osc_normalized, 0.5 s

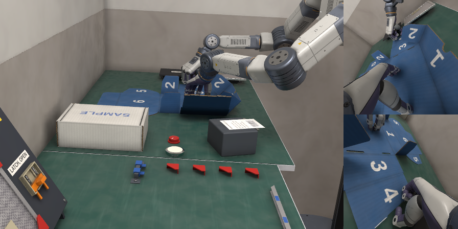R 564 -379 -6, 1 -14 -99, 83 56 -7, 9, tips 16 19 106, 21 42 64, 6 44 75, -10 40 66, -22 39 60. L 531 -64 16, 2 -1 -100, -36 93 -2, 96, tips 16 8 123, 21 -106 124, 4 -106 125, -13 -107 122, -28 -104 102. Camera 615 1524 520, 2 -94 -33, -100 -3 5

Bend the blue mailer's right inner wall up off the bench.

[-0.002, 0.047, 0.047, 0.479, 0.016, 0.002, 0.81, 0.000, 0.000, 0.000, 0.000, 0.000, 0.000, 0.000, 0.000, 0.000, 0.000, 0.000, 0.000, 0.000, 0.000, 0.000, 0.000, 0.000, 0.000, 0.000, 0.000, 0.000, -1.00, 0.000, 0.000, 0.000, 0.000, 0.000, 0.000, 0.000, 0.000, 0.000, 0.000, 0.000, 0.000, 0.000, 0.000, 0.000]
